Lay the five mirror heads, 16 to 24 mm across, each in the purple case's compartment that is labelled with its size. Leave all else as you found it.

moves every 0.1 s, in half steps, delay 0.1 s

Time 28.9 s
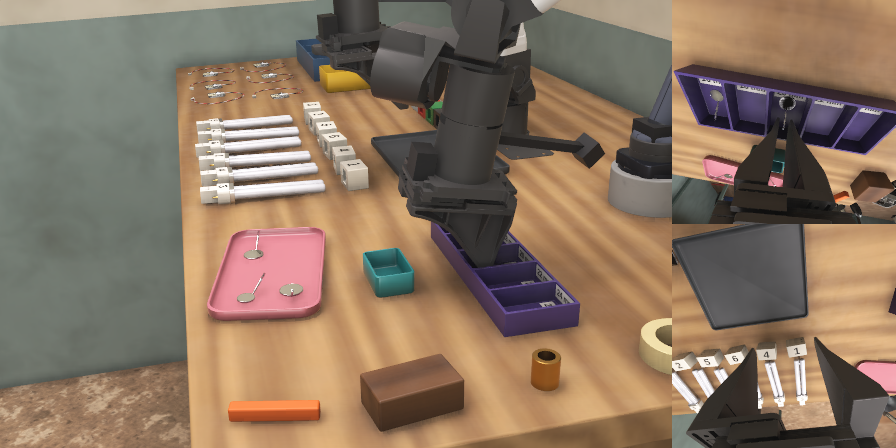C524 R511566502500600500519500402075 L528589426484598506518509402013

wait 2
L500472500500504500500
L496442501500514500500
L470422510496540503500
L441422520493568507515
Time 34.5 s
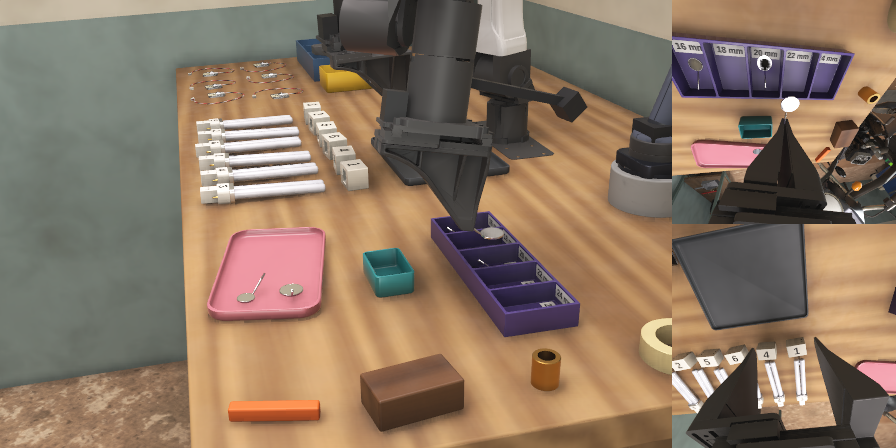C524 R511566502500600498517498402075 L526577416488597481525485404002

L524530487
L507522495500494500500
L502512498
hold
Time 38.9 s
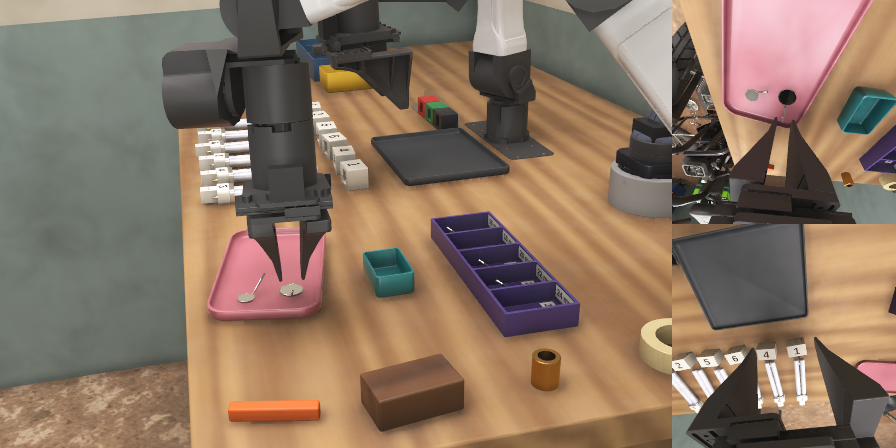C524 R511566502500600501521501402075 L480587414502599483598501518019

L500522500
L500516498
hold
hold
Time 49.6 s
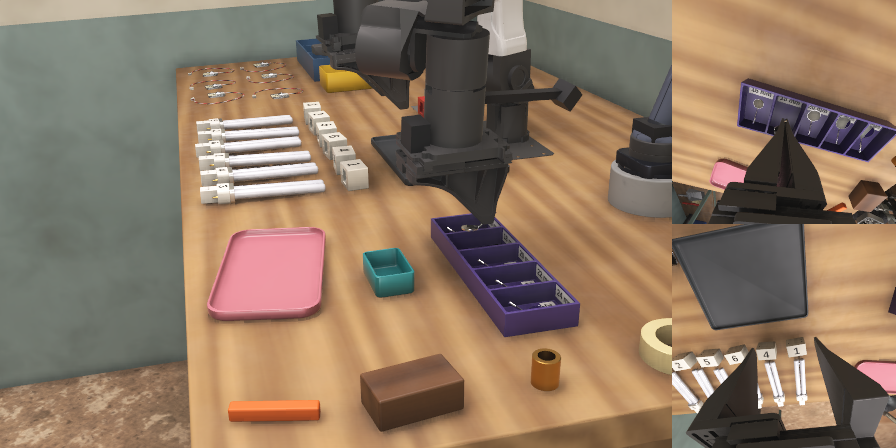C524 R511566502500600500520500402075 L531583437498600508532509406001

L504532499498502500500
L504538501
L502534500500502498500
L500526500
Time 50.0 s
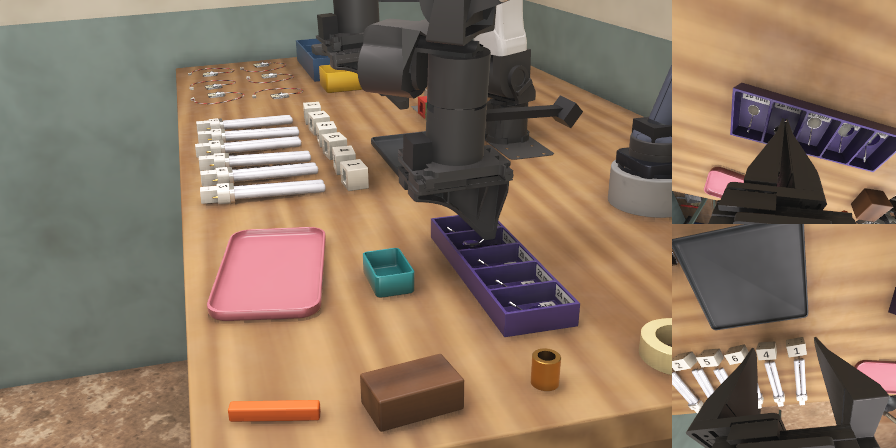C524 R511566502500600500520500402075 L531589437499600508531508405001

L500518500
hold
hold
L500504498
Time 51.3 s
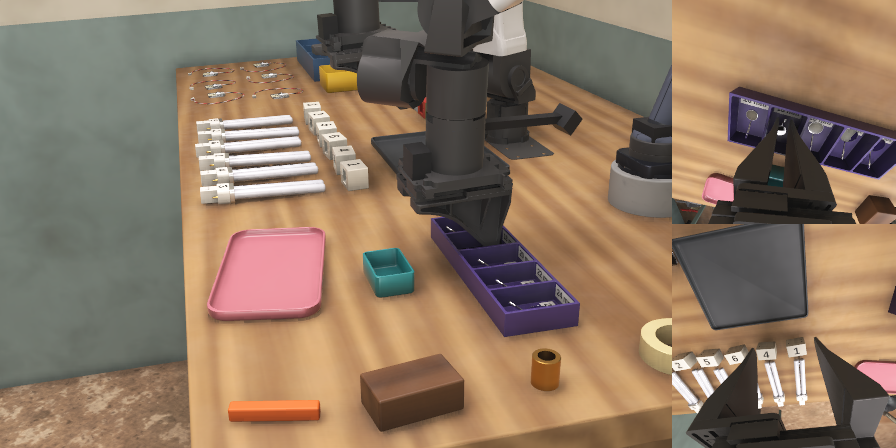C524 R511566502500600500520500402075 L532585437499600508531508405014

L509402491498500502540
L518400486498500502540
L523410481498500500540
L522430483500500500531
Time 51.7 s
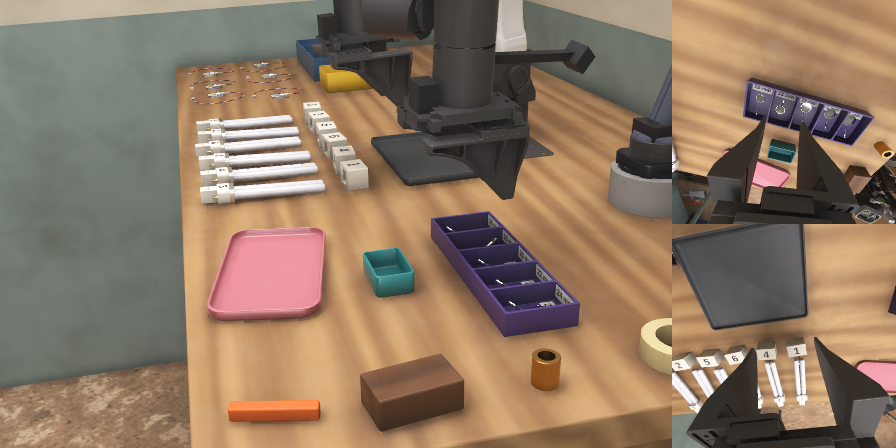C524 R511566502500600500520500402075 L535567435499600508531508405073

L516450486
L509472491
hold
hold
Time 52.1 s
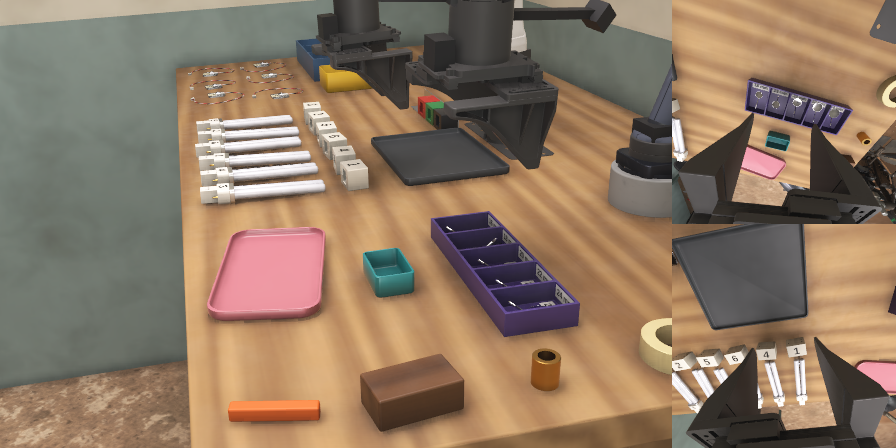C524 R511566502500600500520500402075 L537562433499600508531508405075

hold
hold
hold
hold
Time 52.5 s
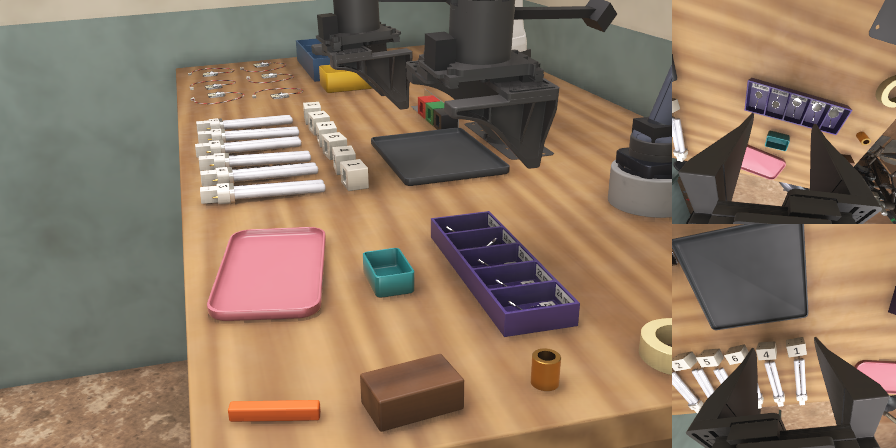C524 R511566502500600500520500402075 L536562433499600508531508405075

hold
hold
hold
hold
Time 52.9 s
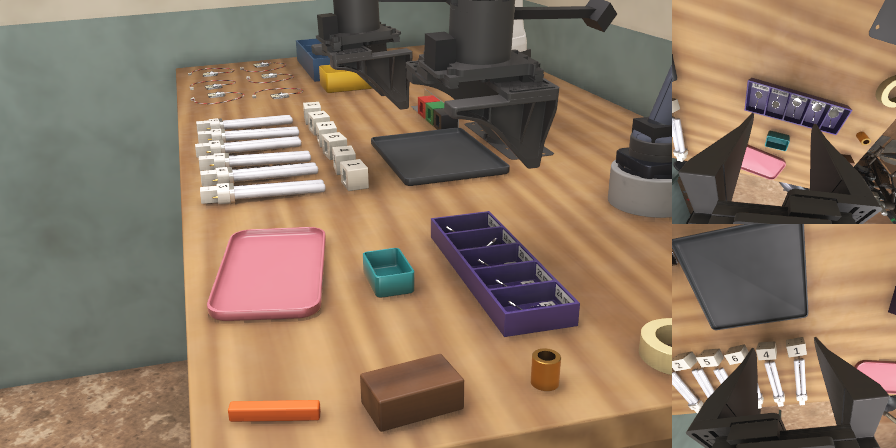C524 R511566502500600500520500402075 L536562433499600508531508405075

done
